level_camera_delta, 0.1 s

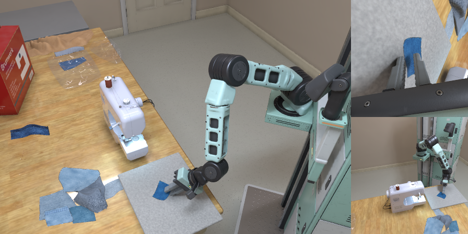R -11 1070 743, -70 71 9, -70 -71 8, 16. Camera 1105, 1 68 73, 100 -1 0

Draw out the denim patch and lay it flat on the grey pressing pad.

R503499500500500500500
